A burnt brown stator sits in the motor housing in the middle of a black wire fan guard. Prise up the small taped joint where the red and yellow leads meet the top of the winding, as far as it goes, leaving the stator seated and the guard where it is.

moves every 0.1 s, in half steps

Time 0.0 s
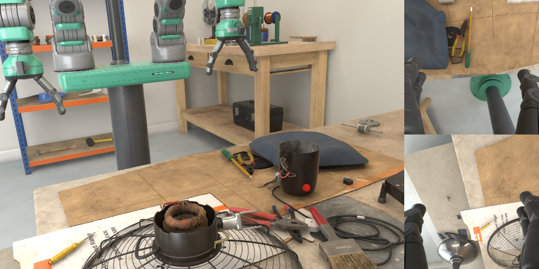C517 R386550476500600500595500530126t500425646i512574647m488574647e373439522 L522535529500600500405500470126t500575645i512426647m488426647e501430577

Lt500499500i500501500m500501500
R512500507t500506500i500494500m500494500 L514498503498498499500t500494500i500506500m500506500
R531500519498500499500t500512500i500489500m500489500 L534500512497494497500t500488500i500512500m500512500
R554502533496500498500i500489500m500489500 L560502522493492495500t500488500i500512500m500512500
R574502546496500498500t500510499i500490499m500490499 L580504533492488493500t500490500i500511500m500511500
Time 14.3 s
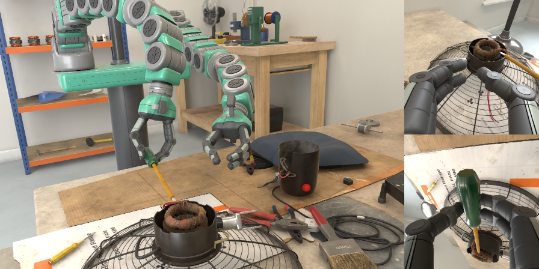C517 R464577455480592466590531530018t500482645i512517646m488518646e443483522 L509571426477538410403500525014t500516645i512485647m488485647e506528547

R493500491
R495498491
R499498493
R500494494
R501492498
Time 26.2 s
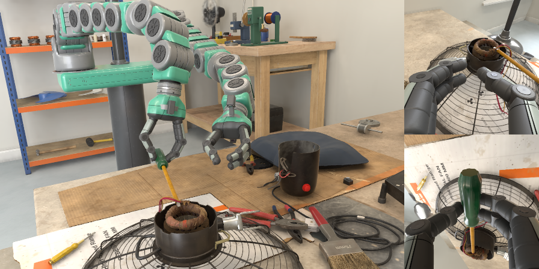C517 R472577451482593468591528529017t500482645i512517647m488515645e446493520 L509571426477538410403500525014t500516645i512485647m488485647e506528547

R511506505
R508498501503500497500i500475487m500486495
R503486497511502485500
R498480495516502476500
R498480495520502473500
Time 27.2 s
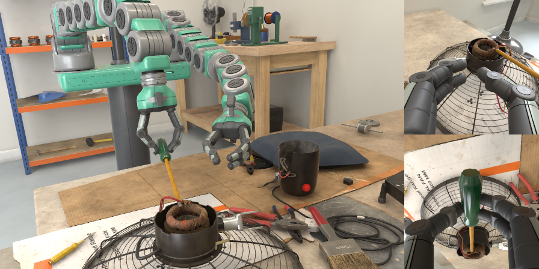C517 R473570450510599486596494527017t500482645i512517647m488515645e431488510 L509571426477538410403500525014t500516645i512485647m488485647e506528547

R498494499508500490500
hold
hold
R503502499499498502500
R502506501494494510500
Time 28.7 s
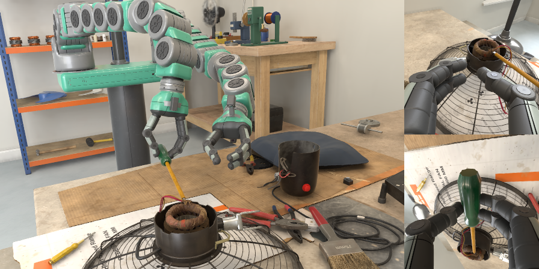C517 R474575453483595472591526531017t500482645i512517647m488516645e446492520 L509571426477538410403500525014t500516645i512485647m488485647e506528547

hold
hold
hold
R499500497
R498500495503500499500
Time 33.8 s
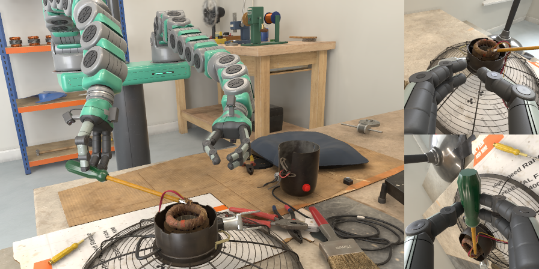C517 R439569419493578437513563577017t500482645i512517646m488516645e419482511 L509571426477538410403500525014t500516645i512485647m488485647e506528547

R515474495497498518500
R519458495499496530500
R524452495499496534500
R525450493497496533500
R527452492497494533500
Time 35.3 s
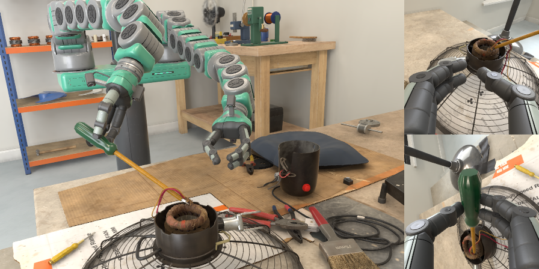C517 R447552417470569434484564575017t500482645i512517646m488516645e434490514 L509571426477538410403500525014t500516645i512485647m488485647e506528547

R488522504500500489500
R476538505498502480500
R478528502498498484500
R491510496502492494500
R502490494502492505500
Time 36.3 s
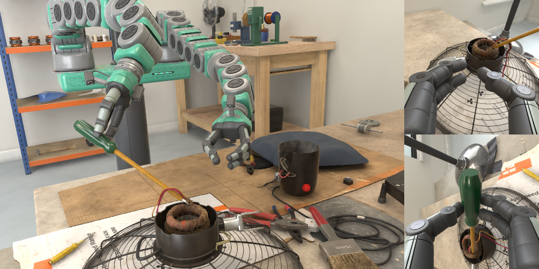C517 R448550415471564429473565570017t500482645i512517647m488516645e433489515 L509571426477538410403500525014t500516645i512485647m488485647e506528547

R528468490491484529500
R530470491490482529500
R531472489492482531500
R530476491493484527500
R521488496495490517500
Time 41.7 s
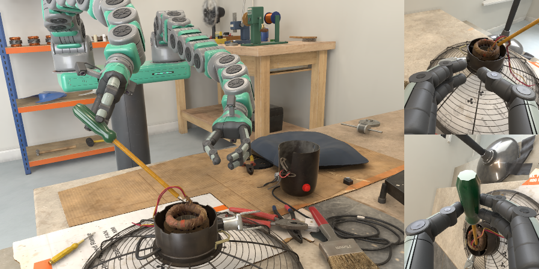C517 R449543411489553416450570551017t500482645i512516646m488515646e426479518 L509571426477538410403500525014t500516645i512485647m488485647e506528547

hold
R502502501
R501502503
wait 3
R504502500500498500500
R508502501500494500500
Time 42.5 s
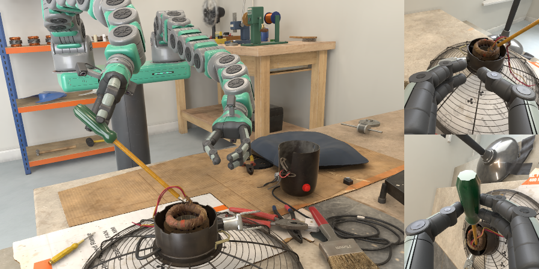C517 R450544411489553416450570550017t500482645i512516646m488515646e426479518 L509571426477538410403500525014t500516645i512485647m488485647e506528547

R513496499498492506500
R516490498494492510500
R519488497493490512500
R517486496492490514500
R521484496491488516500
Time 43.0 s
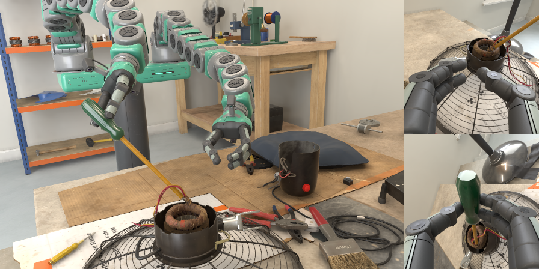C517 R454541411492548413440567543017t500482645i512516646m488515646e428481519 L509571426477538410403500525014t500516645i512485647m488485647e506528547

R525482497490484520500
R529482497491482522500
R529482497491482522500
R532484496491482522500
R530486495491482522500
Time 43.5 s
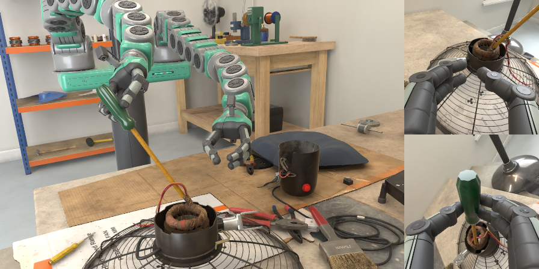C517 R461536410497539408422556527017t500482645i512516646m488515646e429482521 L509571426477538410403500525014t500516645i512485647m488485647e506528547

R532486496492480520500
R530488495494482519500
R521494496497488514500
Rt500524488i500475487m500486494
hold
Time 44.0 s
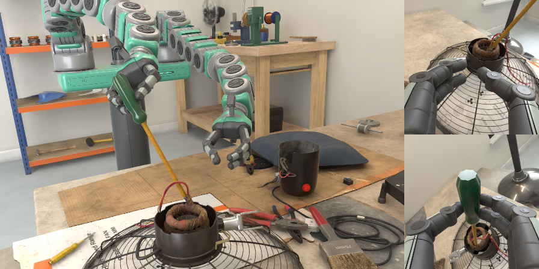C517 R467533409503534406412546514017t500482645i512516646m488515646e430483521 L509571426477538410403500525014t500516645i512485647m488485647e506528547

hold
R513500499500496506500
R526496500497492514500
R532494500497488518500
R532496500496488520500
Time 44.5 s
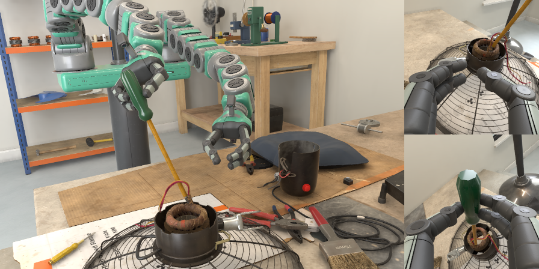C517 R470531408504533406409540510017t500482645i512516646m488515645e432483521 L509571426477538410403500525014t500516645i512485647m488485647e506528547

R532496500497488518500
R532498500499490519500
R530500499499490519500
R532500500499490519500
R516504498500494511500
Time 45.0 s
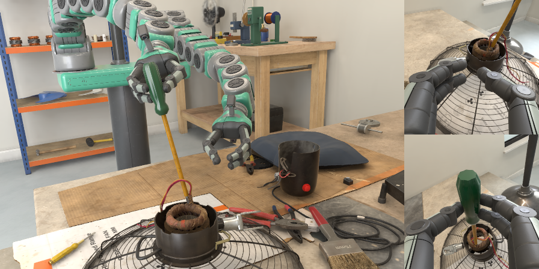C517 R478529408508531405403523499017t500482645i512516646m488515645e438483521 L509571426477538410403500525014t500516645i512485647m488485647e506528547

R508506501
hold
hold
R511506500499494508500
R525504502498488516500
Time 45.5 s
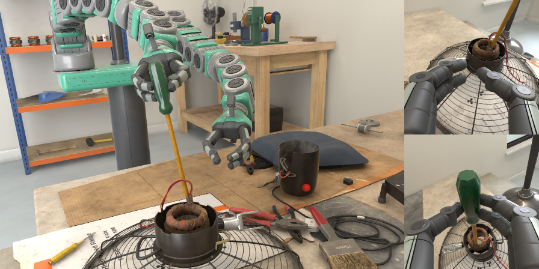C517 R481529409510531405402518496017t500482645i512516646m488515645e438483521 L509571426477538410403500525014t500516645i512485647m488485647e506528547

R531504504497486518500
R533506505497486518500
R533508505498486521500
R531508504498486521500
R527508502499488517500
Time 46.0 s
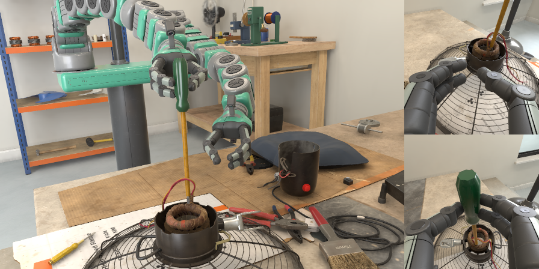C517 R489528410516530406401501484017t500482645i512516646m488515645e442484522 L509571426477538410403500525014t500516645i512485647m488485647e506528547

R523508503500490515500i500476488
R516510504499492513500e525494508
hold
R501510503
hold
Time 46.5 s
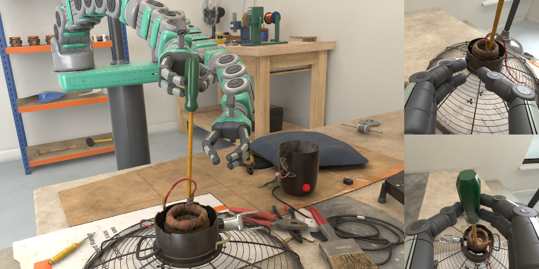C517 R494528411520531407403491477016t500482645i512516646m488515645e446483523 L508571426477538410403500525014t500516645i512485647m488485647e506528547

R498508499
L500500500
hold
R493504497502502496500
R484496498501504492500
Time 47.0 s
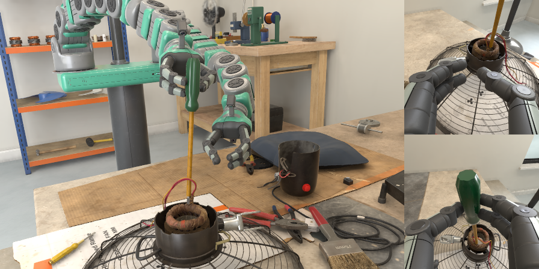C517 R494528411520531407403491477016t500482645i512516646m488515645e446483523 L509571426477538410403500525014t500516645i512485647m488485647e506528547

R475492498501506487500
R472492499502508484500
R477494504502506486500
R486482514
R490468524
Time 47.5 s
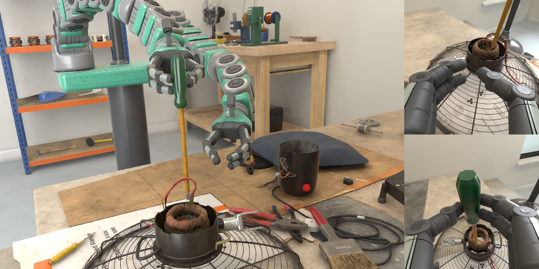C517 R488526412518529406402502482017t500482645i512516646m488515645e442478524 L509571426477538410403500525014t500516645i512485647m488485647e506528547

R500454537
R499464534
R502482520
R500492504
hold
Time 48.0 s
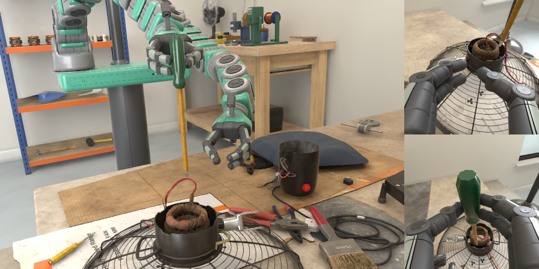C517 R488519418518529406402502481017t500482645i512516646m488515645e442469529 L509571426477538410403500525014t500516645i512485647m488485647e506528547

hold
R497498514502502496500 L514496514504498502500
R493496527502504494500 L525488530506496502500
R489496537506504490500 L536476545509494504500
R487500549508504486500 L544474557514492503500e506402517
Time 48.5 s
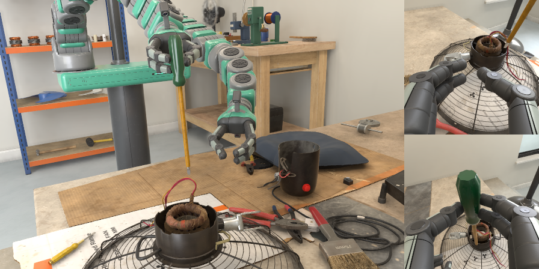C517 R487519423518531407402507483017t500482645i512516646m488515645e442466533 L514568432479540411403498522014t500516645i512485647m488485647e506516548

R484496554510508480500 L553472567517490505500e515400528
R487498564514510476500 L558470575517488505500e529394536
R489504569516512472500 L562470581520488504500t500504500i500496500m500496500e543392542
R491502570515514469500 L563470584520488504500t500510500i500490500m500490500e550396546
R491510570517514468500 L563468584519488506500t500515500i500485500m500485500
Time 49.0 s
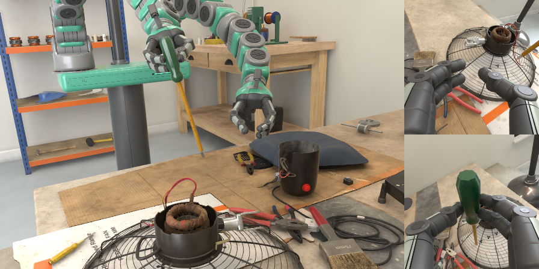C517 R483519440518537409405531494016t500482645i512516646m488515645e443457547 L529561451486552416401491511020t500519645i512482647m488482647e513491557

R495508569517514468500 L564470587519486506500t500518500i500482500m500482500
R494512567517516470500 L564472587520486504500t500518500i500481500m500481500
R498514568517516470500 L565472585518486503500t500519500i500481500m500481500
R504514571517516468500 L564474587518486503500t500514500i500485500m500485500
R504518569517516470500 L566476587518486503500
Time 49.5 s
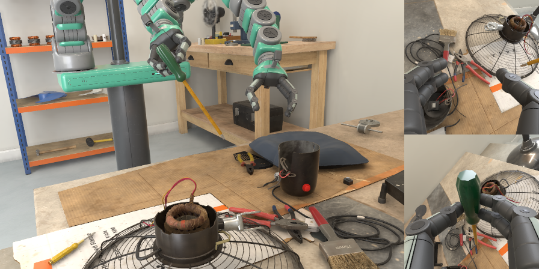C517 R482522458517545412418556512016t500482645i512516646m488515645e447452564 L545554474494563423401485496072t500545646i512456647m488456647e526470572

R504520569517518470500 L565476589518486503500
R509518568517518470500 L565478589518484503500
R509520568518518471500 L562480590518484503500
R510524567518518473500 L563478589518484503500
R512526565516520472500 L564482591518484503500
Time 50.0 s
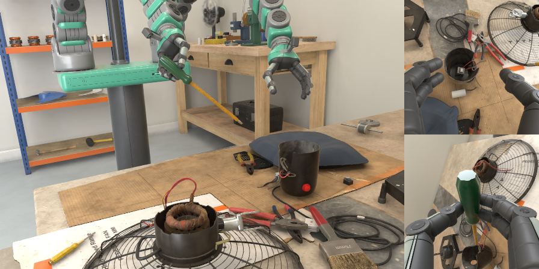C517 R483528476517553417439572533016t500482645i512516646m488515645e451451578 L561548498502574433403484480079t500549645i512452647m488452647e535454585

R513526564516520472500 L562482592516484502500
R512528565518520473500 L560480591514482502500
R513528564517522475500 L558484591516482502500
R514528560515522474500 L555486592516484502500
R517530559515522474500 L555486594514484502500
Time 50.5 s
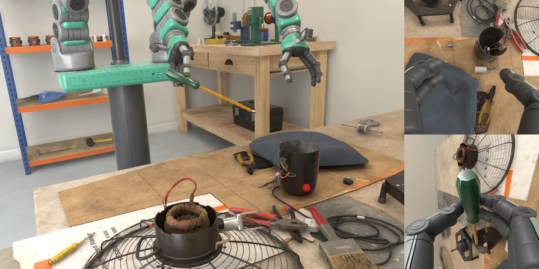C517 R487536493516560422467578553016t500482645i512516646m488515645e455450589 L576544523510582444408486463079t500549645i512452647m488452647e539444597

R519530560517522475500 L554486595515482500500
R519532560516522476500 L550490594515482500500
R519532560514522476500t500525488i500477489 L550492594515482500500
R520534558514524476500 L548492593513482499500
R520536556516524476500 L547494597513482499500
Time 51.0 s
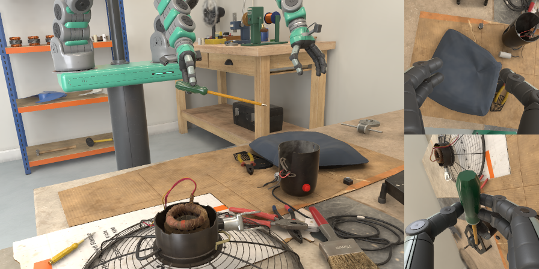C517 R492544509515567427498574567016t500482645i512516646m488515645e459452597 L590541548518589457416491447079t500549645i512452647m488452647e541437607

R521538554516524476500 L544496598513480499500
R524538553516524476500 L538500598513482499500
R524538553516526476500 L532504591512484498500
R524538551515526478500 L526506580511486500500
R527540550514526477500 L519504560509488499500
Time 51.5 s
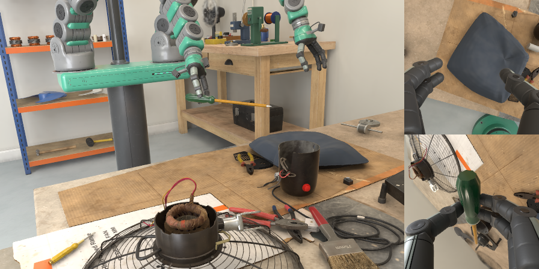C517 R498555524514574434529561574016t500482645i512516646m488515645e464455602 L599541573524592469425498434079t500549645i512452647m488452647e542433616

R528542548514526477500 L512502539507492499500
R526544547515526478500 L507500520
R523546544515526480500
R523546544515528480500 L501498498500500500500
R524546542515528480500
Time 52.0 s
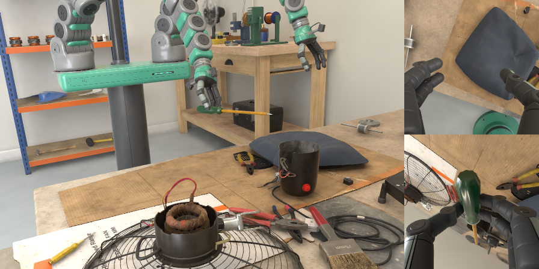C517 R505567536513579440558543569016t500482645i512516646m488515645e469462606 L601542579526593473427500431079t500549645i512452647m488452647e542433617

R526550541515528480500
R528552537515528480500
R527554535514528482500
R522556531514530482500
R520558530514530482500
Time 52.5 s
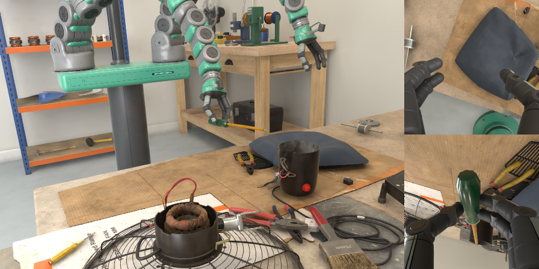C517 R512582546511584447581523554016t500482645i512516646m488515645e474472605 L601542579526593473427500431079t500549645i512452647m488452647e542433617

R519560527514530482500
R519562523513530484500
R515562517513528484500e513544473
R514560514512524486500
R507550509511520489500
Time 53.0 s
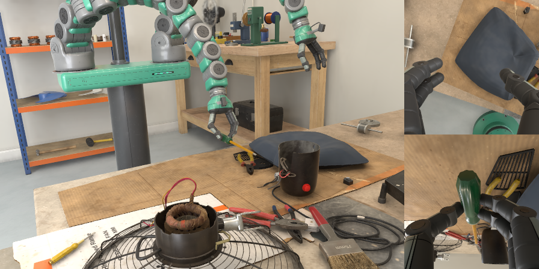C517 R516598552510588455595505532016t500482645i512516646m488515645e477484600 L601542579526593473427500431079t500549645i512452647m488452647e542433617

R504540506507516492500 L500500500
R501528503504512495500
R502512501
hold
hold
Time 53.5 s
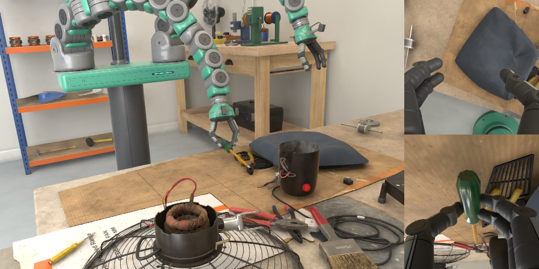C517 R517605553510590457597500523016t500482645i512516646m488515645e477490597 L601542579526593473427500431079t500549645i512452647m488452647e542433617

R500518500499498497500
R500536500
R498540499498498499500
R497536501
R498526499
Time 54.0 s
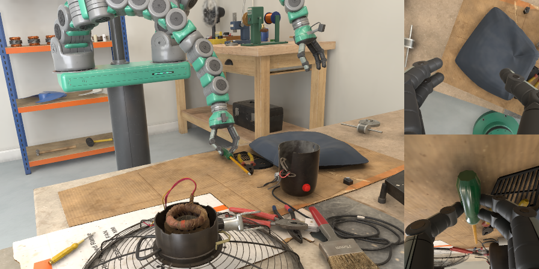C517 R516613553511589456597500524016t500482645i512516646m488515645e476497594 L601542579526593473427500431079t500549645i512452647m488452647e542433617

R502514501
R502510501
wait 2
R500506500
R501504498t500519491i500483493m500490496
Rt500507498i500494498m500496499
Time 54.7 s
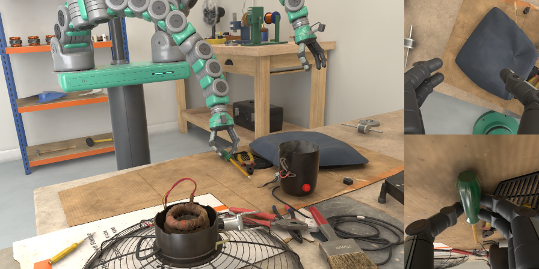C517 R517613553511589456597500524017t500482645i512516645m488515645e476498594 L601542579526593473427500431079t500549645i512452647m488452647e542433617

R502502501t500499500i500501500m500501500
Rt500499500m500501500
Rt500499500i500502500m500502500
Rt500498500i500502500m500503500
Rt500495500i500506501m500507501
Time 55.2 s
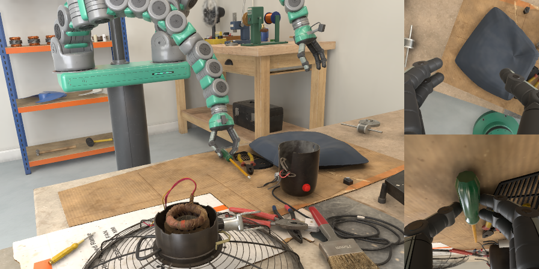C517 R517614553511589456597500524022t500478645i512518645m488518645e476498594 L601542579526593473427500431079t500549645i512452647m488452647e542433617

Rt500490500i500512501m500513501
Ri500515501m500510501
Rt500495500i500516502
R502502501i500514502
Ri500512502m500501501
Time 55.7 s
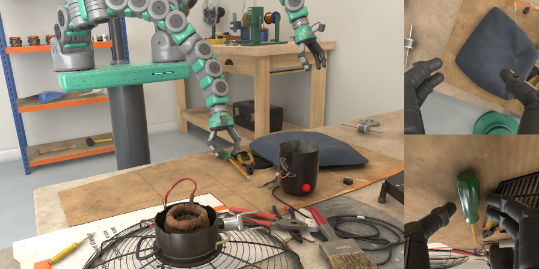C517 R516614553511589456597500524041t500470646i512527645m488528646e476498594 L601542579526593473427500431079t500549645i512452647m488452647e542433617

R502500501
R500486504i500511502
R499470508
R495454507501500503500i500499501
R490446504503498503500t500496500i500497500m500505500
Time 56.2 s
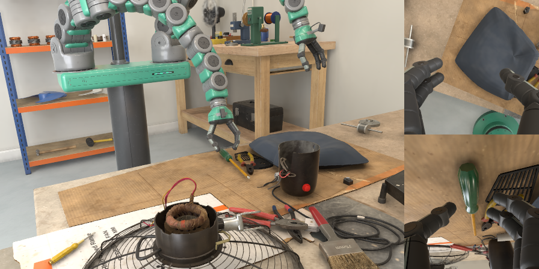C517 R516607554511590457597500525046t500470646i512537647m488529647e476492597 L601542579526593473427500431079t500549645i512452647m488452647e542433617

R481432499505496504500t500490500i500502499m500510500
R473416493506496502500t500485500i500509499m500515500
R458416487507496503500t500484500i500512500m500516500
R448418479507496505500t500489500i500510500
R442428472507494505500
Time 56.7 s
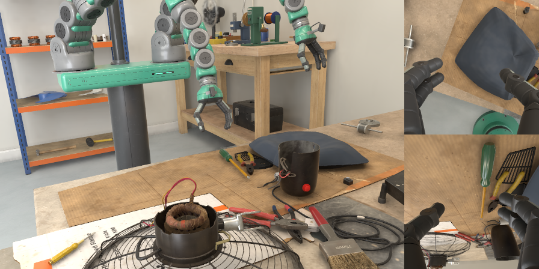C517 R505585551511592463596500529077t500452646i512547647m488547647e474469599 L601542579526593473427500431079t500549645i512452647m488452647e542433617

R434436466507494505500
R430444460507496505500
R429448458507496505500
R426454454507496505500
R424458454507494503500
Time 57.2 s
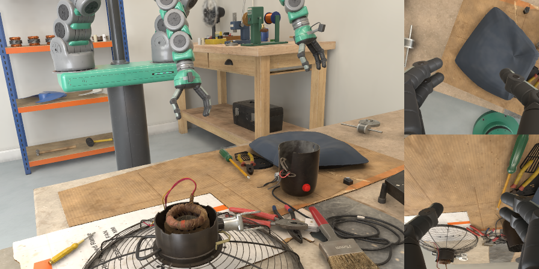C517 R486571540510595469594501534080t500451646i512548647m488548647e459450584 L601542579526593473427500431079t500549645i512452647m488452647e542433617

R423464451507494503500
R421468450507496505500
R419472450507496505500
R422474448507494503500
R422476448506494502500
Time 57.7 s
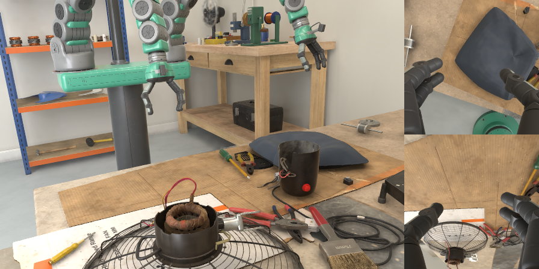C517 R465563527510597476592500540080t500451646i512548647m488548647e438440565 L601542579526593473427500431079t500549645i512452647m488452647e542433617

R422478448506496502500
R427482451506496502500
R434486456506496502500
R447492465
R462496476503498503500
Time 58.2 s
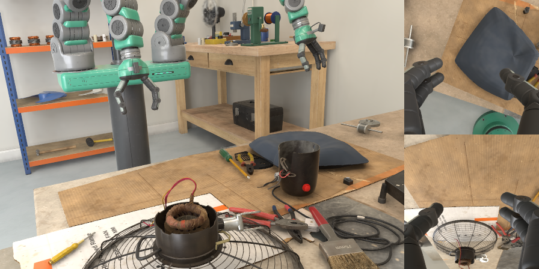C517 R448559516510598481590500543080t500451646i512548647m488548647e418436551 L601542579526593473427500431079t500549645i512452647m488452647e542433617

R481498488
hold
R500500500500500500500
hold
hold
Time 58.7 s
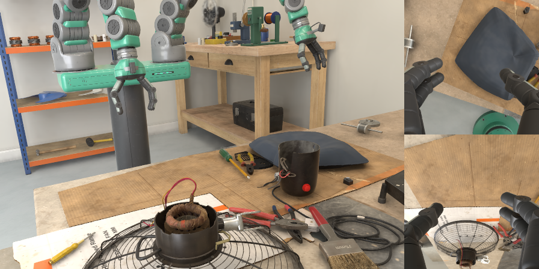C517 R446559515509598481590500543080t500451646i512548647m488548647e415436549 L601542579526593473427500431079t500549645i512452647m488452647e542433617

hold
hold
hold
hold
hold
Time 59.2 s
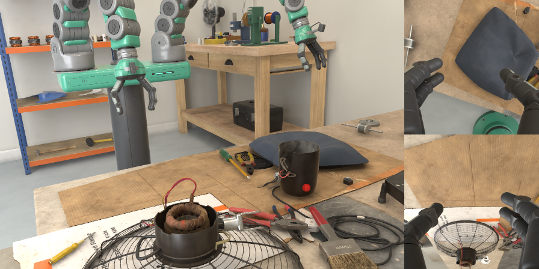C517 R446559515509598481590500543080t500451646i512548647m488548647e415436549 L601542579526593473427500431079t500549645i512452647m488452647e542433617

hold
hold
hold
hold
hold
